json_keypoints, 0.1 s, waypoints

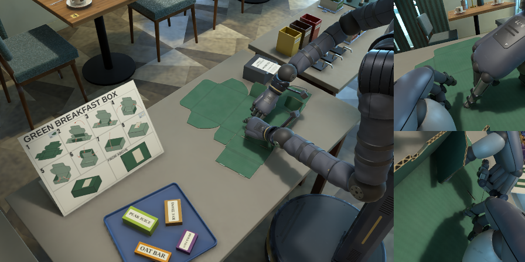R 439 -16 12, 27 -1 -96, 1 100 -1, 74, tips 15 -14 122, 15 108 123, 6 44 75, -9 40 66, -21 39 60. L 415 59 32, 23 -47 -85, -97 1 -26, 66, tips 15 7 124, 15 -105 124, 6 -44 75, -10 -40 66, -22 -39 60. Base. Camera 39 1020 1071, 39 -57 -72, -82 -57 0
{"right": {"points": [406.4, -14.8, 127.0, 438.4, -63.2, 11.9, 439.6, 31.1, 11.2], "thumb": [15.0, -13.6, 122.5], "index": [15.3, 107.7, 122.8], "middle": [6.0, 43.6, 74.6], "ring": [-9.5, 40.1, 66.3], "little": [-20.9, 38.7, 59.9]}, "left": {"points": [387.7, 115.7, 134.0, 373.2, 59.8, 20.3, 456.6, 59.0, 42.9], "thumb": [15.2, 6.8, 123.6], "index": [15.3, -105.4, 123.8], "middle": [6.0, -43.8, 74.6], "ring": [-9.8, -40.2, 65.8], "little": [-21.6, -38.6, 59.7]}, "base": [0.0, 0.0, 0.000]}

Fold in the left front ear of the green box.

{"right": {"points": [405.8, -18.9, 108.4, 436.4, -58.3, -7.7, 436.7, 20.8, -7.5], "thumb": [20.8, 5.3, 126.6], "index": [18.4, 110.7, 121.8], "middle": [6.0, 43.9, 74.5], "ring": [-9.9, 40.1, 65.4], "little": [-21.0, 38.7, 59.1]}, "left": {"points": [391.0, 115.9, 132.2, 375.3, 59.9, 18.4, 460.3, 59.2, 40.9], "thumb": [15.9, 8.0, 123.3], "index": [15.9, -105.0, 124.4], "ring": [-9.8, -40.5, 65.8], "little": [-21.5, -38.6, 59.7]}, "base": [0.0, 0.0, 0.001]}
